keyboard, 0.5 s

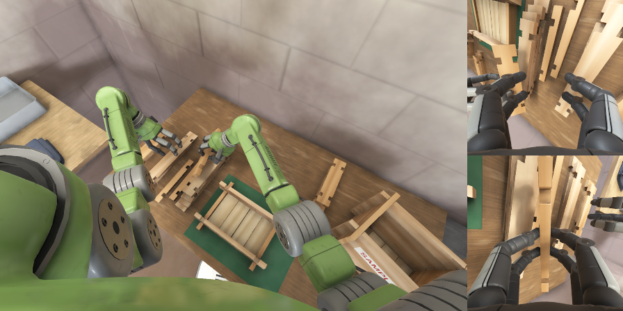R -99 713 421, -55 82 16, -78 -57 25, 8, tips 19 -12 146, 18 12 146, -18 11 146, -18 -13 146. L -241 701 426, 51 84 -18, -79 54 29, 61, tips 18 38 146, 18 -39 147, -18 -38 146, -18 38 147. Base. Head 13 60. Camera 838, 0 87 49, 100 0 0

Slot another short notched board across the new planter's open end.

R> d20 s125 k9 e11 l21 x8 L> a122 f23 w14 i10 e11 j20
